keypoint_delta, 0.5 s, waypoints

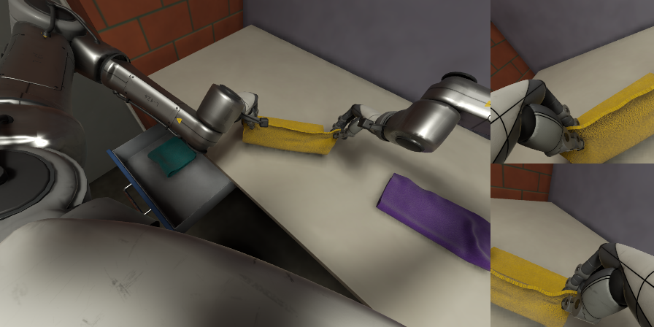R 273 470 394, -30 94 14, 19 -8 98, 0, tips 18 48 133, 25 62 137, 7 57 136, -11 52 131. L 20 477 444, 14 98 13, -23 16 -96, 0, tips 17 -44 136, 25 -56 136, 6 -56 137, -11 -52 132. Base. Head 22 58. Camera 1430, 0 85 53, 100 0 0

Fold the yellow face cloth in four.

R501506515501501497501502497t502518492i497483493m499493496 L504506518494500490494502490t504473489i497516494m500509495r500499500 B500500500
